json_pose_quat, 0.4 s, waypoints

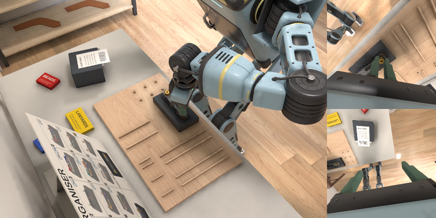R 438 -249 339, 0 0 -100, 0 -100 0, 110. L 418 225 73, 0 0 -100, 81 58 0, 14. Base. Camera 800 732 860, -33 -54 -78, -84 55 -3
{"right": {"position": [0.438, -0.249, 0.339], "rotation": [0.000, -1.000, 0.000, 0.000], "gripper": 0.110}, "left": {"position": [0.418, 0.225, 0.073], "rotation": [0.002, 0.457, 0.890, 0.000], "gripper": 0.014}, "base": [0.000, 0.000, 0.000]}

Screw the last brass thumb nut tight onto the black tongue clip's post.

{"left": {"position": [0.418, 0.224, 0.073], "rotation": [0.000, 0.395, 0.919, 0.001], "gripper": 0.024}}
